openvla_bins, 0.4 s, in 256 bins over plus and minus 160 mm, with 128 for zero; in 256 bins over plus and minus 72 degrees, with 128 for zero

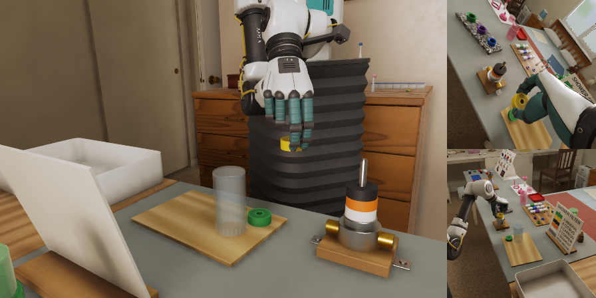R 124 -17 550, 5 96 27, -8 27 -96, 33, tips 15 21 124, 24 67 125, 6 71 125, -10 42 56, -22 42 51. Camera 296, -5 -96 -27

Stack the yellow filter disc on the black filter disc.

173 122 72 126 92 118 46 128 129 127 128 126 127 128 126 127 128 128 128 128 128 128
